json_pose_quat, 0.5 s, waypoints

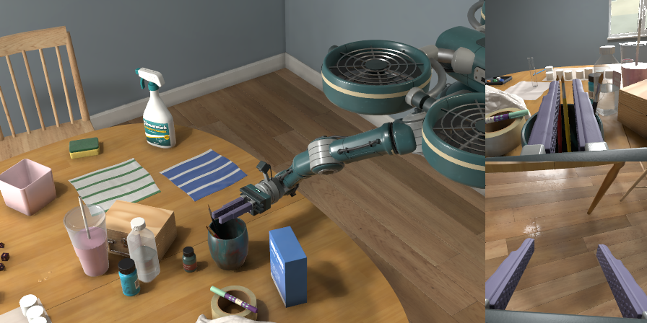R 307 -75 142, 34 63 -70, 92 -36 12, 80. L 298 586 155, -16 99 6, 99 16 0, 16. Camera -913 1193 1255, 72 -40 -57, -52 -85 -5
{"right": {"position": [0.307, -0.075, 0.142], "rotation": [0.170, -0.750, -0.537, -0.347], "gripper": 0.080}, "left": {"position": [0.298, 0.586, 0.155], "rotation": [0.554, -0.444, -0.523, -0.472], "gripper": 0.016}}

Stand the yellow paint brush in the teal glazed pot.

{"right": {"position": [0.308, -0.075, 0.142]}, "left": {"position": [0.321, 0.537, 0.173], "rotation": [0.398, -0.493, -0.706, -0.315], "gripper": 0.040}}
